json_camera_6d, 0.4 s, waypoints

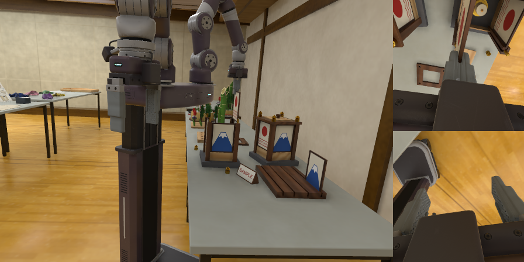R -121 -20 487, -5 97 22, -44 17 -88, 94. L 208 -205 1271, -5 97 22, -100 -4 -6, 4. Base. Camera 443, 5 -97 -22
{"right": {"position": [-0.121, -0.020, 0.487], "rotation": [0.894, 0.145, -0.424, -0.445, 0.174, -0.879], "gripper": 0.094}, "left": {"position": [0.208, -0.205, 1.271], "rotation": [0.050, 0.227, -0.973, -0.997, -0.038, -0.060], "gripper": 0.004}, "base": [0.000, 0.000, 0.000]}

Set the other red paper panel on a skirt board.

{"right": {"position": [-0.121, -0.020, 0.488], "rotation": [0.894, 0.146, -0.424, -0.445, 0.174, -0.879], "gripper": 0.094}, "left": {"position": [0.203, -0.106, 1.293], "rotation": [0.050, 0.227, -0.973, -0.998, -0.037, -0.060], "gripper": 0.000}, "base": [0.000, 0.000, 0.000]}
